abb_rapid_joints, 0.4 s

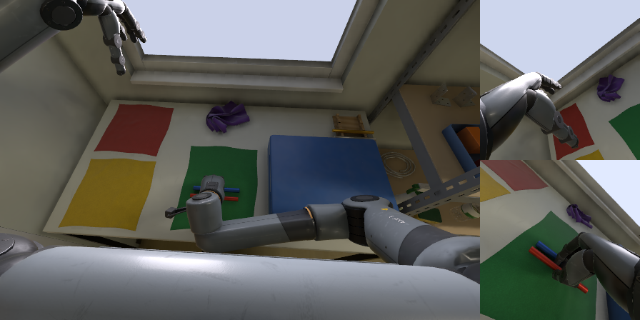R joints 33 16 -92 105 -6 -92 100, 346 108 830, 0 1 -100, 100 1 0, 9, tips 17 34 123, 25 59 125, 6 59 124, -13 57 121. L joints 33 80 -14 129 67 -84 50, 541 273 1197, 0 0 -100, -100 0 0, 96, tips 17 13 122, 29 -106 123, 6 -107 125, -18 -107 121. Torso joints 733. Base. Head 3 60. Camera 117 4 1471, 50 3 -87, 5 -100 0
T_ROB_R: MoveAbsJ [32.9,15.7,-91.6,104.9,-5.8,-92.1,100.2], vmax, fine, tool0;
T_ROB_R: g_MoveTo 8.9;
T_ROB_R: Set_thumb [16.6,33.7,123.4];
T_ROB_R: Set_index [24.6,58.9,124.8];
T_ROB_R: Set_middle [5.6,59.4,124.4];
T_ROB_R: Set_ring [-13.5,56.9,120.9];
T_ROB_L: MoveAbsJ [33.4,79.7,-14.4,128.7,67.2,-84.1,50.4], vmax, fine, tool0;
T_ROB_L: g_MoveTo 96.0;
T_ROB_L: Set_thumb [16.9,12.6,122.0];
T_ROB_L: Set_index [29.1,-106.0,123.5];
T_ROB_L: Set_middle [5.6,-106.9,124.6];
T_ROB_L: Set_ring [-18.0,-107.0,121.0];
Set_torso [733.1];
Set_base [0.0,0.0,0.0];
Set_head [3.0,60.0];

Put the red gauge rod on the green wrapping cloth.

T_ROB_R: MoveAbsJ [32.6,15.5,-92.2,103.4,-6.2,-90.6,100.4], vmax, fine, tool0;
T_ROB_R: g_MoveTo 0.0;
T_ROB_R: Set_thumb [18.0,49.0,118.3];
T_ROB_R: Set_index [23.6,48.0,120.9];
T_ROB_R: Set_middle [5.6,57.2,123.3];
T_ROB_R: Set_ring [-13.4,54.0,119.8];
